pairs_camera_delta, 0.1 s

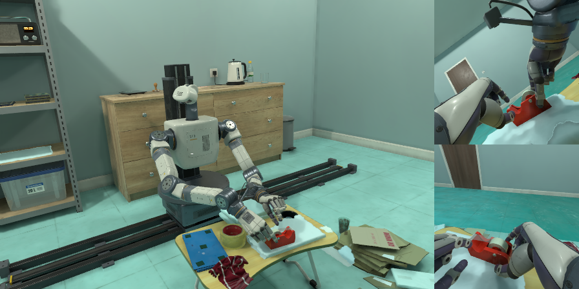R 205 355 1113, 62 72 31, 36 10 -93, 36, tips 15 10 125, 15 79 125, 6 43 74, -10 40 66, -21 39 60. L 248 307 1175, 32 77 -55, -18 62 76, 11, tips 15 -28 125, 15 -65 126, 6 -44 75, -10 -40 66, -22 -39 60. Base. Camera 978, -5 -96 -27

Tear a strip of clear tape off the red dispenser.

R: position x=+5 y=+6 z=+3 rotation rx=+0.0 ry=+0.0 rz=+0.0 grip=-5 thumb thumb_x=+0 thumb_y=+3 thumb_z=+0 index index_x=+0 index_y=-5 index_z=+0 middle middle_x=-1 middle_y=+1 middle_z=+0 ring ring_x=+0 ring_y=+0 ring_z=+0 little little_x=+0 little_y=+0 little_z=+0 | L: position x=+2 y=+5 z=-7 rotation rx=-0.5 ry=+0.1 rz=-0.2 grip=-1 thumb thumb_x=+0 thumb_y=+0 thumb_z=+0 index index_x=+0 index_y=+0 index_z=+0 middle middle_x=+0 middle_y=+0 middle_z=+0 ring ring_x=+0 ring_y=+0 ring_z=+1 little little_x=+0 little_y=+0 little_z=+0 | base forward=+0 left=+0 turn_left=+0.0
